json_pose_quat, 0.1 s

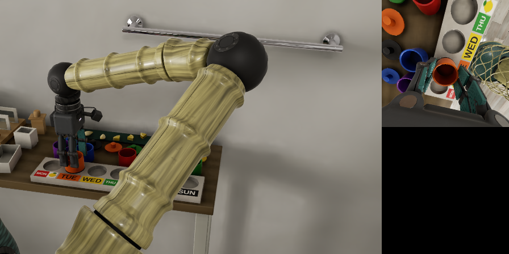R 610 -18 64, 0 0 -100, -100 -2 0, 50. Camera -300 -463 714, 87 11 -49, 16 -99 5
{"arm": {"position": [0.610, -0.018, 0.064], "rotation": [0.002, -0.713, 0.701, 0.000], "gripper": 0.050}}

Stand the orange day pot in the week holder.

{"arm": {"position": [0.611, -0.018, 0.058], "gripper": 0.048}}
